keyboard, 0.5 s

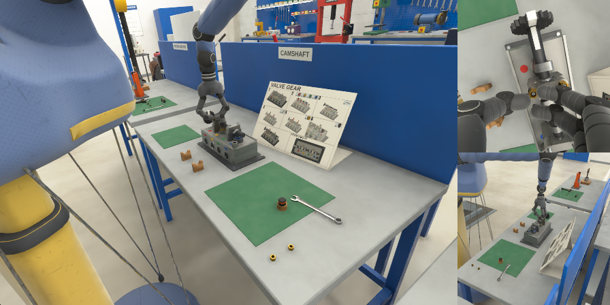R -103 388 1057, 0 100 0, 97 0 24, 3, tips 0 -16 158, 15 13 160, -15 7 157. Camera 539, -5 47 88, 100 10 0

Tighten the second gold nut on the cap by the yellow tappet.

> a7 w2 e52 x3 thumb 0 1 1 index 0 -1 1 middle 0 -1 0
